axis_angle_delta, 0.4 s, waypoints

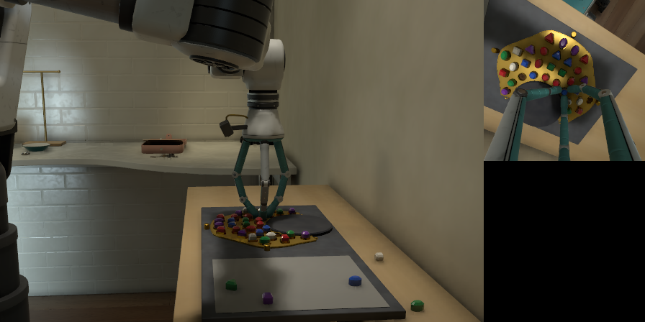R 449 212 29, 0 0 -100, -11 99 0, 12, tips 0 -13 199, 12 7 200, -10 6 198. Base. Camera 468 -741 301, -6 98 -17, 100 6 0

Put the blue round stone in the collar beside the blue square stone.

position: 0.0 0.1 1.4; rotation: -0.73 0.66 -0.18 0.1; gripper: 1.7; thumb: 0.0 -0.2 0.0; index: 0.0 0.0 0.0; middle: -0.3 0.2 0.1
base: 0.0 0.0 0.0
